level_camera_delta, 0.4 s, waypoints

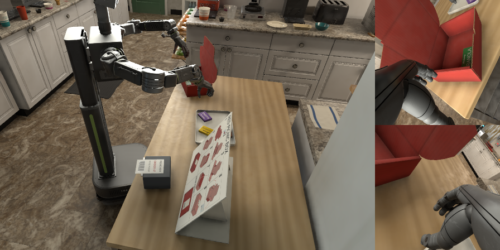R 116 786 1237, 0 100 0, 87 0 50, 44, tips 13 11 105, 18 67 106, 3 67 105, -10 67 102, -23 69 92. L -33 735 1670, 0 100 1, -81 0 59, 81, tips 12 11 103, 18 -89 104, 4 -89 105, -11 -90 102, -23 -88 86. Base. Camera 1757, 2 63 77, 100 -3 0

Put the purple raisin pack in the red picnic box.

R503537401500499500501t500500500i500500500m500500500r500500500l500500500 L500500500500500500500t500500500i500500500r501501500l500500500 B500500500
